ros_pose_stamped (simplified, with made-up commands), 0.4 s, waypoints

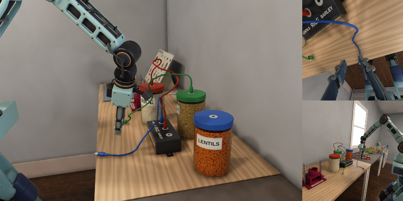R 488 -35 138, -14 36 -92, -26 -91 -31, 38. Base. Camera 456 -828 487, 18 93 -32, 98 -20 -4
pose: {position: {x: 0.4885, y: -0.0347, z: 0.1382}, orientation: {x: -0.974, y: 0.118, z: 0.091, w: 0.172}}
gripper: {position: 0.0384}
base: {forward: 0.0000, left: 0.0000, turn_left: 0.000}

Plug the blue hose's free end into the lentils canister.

pose: {position: {x: 0.4255, y: 0.0006, z: 0.0615}, orientation: {x: -0.937, y: 0.234, z: 0.250, w: 0.064}}
base: {forward: 0.0001, left: 0.0001, turn_left: 0.000}
